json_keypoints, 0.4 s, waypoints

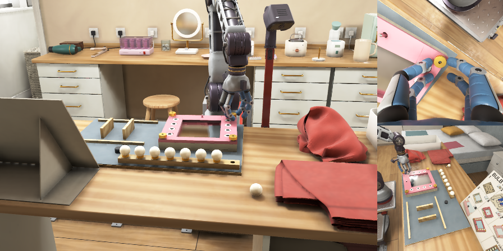R 553 62 867, 0 0 -100, -56 83 0, 27, tips 18 -22 147, 18 21 147, -18 22 147, -18 -22 147. Base. Camera 1786 86 1314, -92 -15 -37, -15 99 -2
{"arm": {"points": [553.2, 62.3, 987.1, 566.4, 42.9, 867.1, 539.8, 82.0, 867.2], "thumb": [18.1, -21.8, 146.6], "index": [18.4, 21.5, 146.5], "middle": [-18.4, 21.9, 146.6], "ring": [-18.4, -21.9, 146.6]}, "base": [0.0, 0.0, 0.000]}

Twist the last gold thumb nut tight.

{"arm": {"points": [539.2, 71.1, 986.9, 561.8, 70.1, 866.7, 514.4, 72.7, 867.2], "thumb": [18.1, -21.1, 146.6], "index": [18.4, 21.6, 146.5], "middle": [-18.4, 21.9, 146.1], "ring": [-18.4, -22.0, 146.1]}, "base": [0.0, -0.1, 0.000]}
